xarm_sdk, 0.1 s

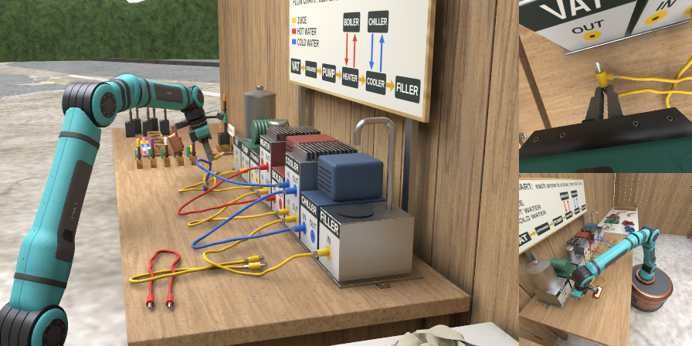R 679 632 72, 30 -3 -95, -9 -100 1, 8. Base. Camera 180 -1420 536, 31 92 -24, 95 -32 -1
arm.set_servo_cartesian([678.9, 631.5, 72.2, 179.5, -17.5, -4.8])
arm.set_gripper_position(64)
base.move(0.0, 0.0, 0.0)

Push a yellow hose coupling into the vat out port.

arm.set_servo_cartesian([705.4, 631.0, 59.9, 180.0, -17.8, -3.9])
arm.set_gripper_position(0)
